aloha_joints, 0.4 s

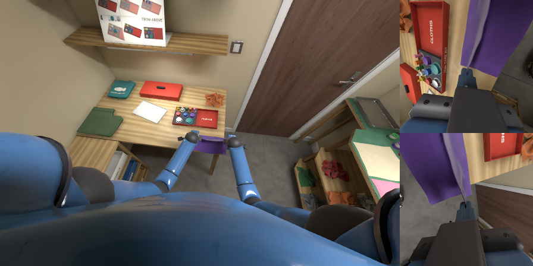R joints -13 2 87 -7 -59 -75, 547 -134 90, 50 0 -87, 87 0 50, 2. L joints -18 3 85 -10 -60 -69, 547 100 90, 50 0 -87, -87 0 -50, 2. Torso joints 826. Base. Camera 97 9 936, 50 7 -86, 14 -99 0
[-0.312, 0.054, 1.487, -0.174, -1.044, -1.207, 0.02, -0.226, 0.030, 1.516, -0.129, -1.037, -1.312, 0.02, 0.826, 0.000, 0.000, 0.000]

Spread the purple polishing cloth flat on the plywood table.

[-0.329, 0.005, 1.493, -0.223, -0.947, -1.162, 0.00, -0.243, -0.021, 1.519, -0.165, -0.932, -1.272, 0.00, 0.826, 0.000, 0.000, 0.000]
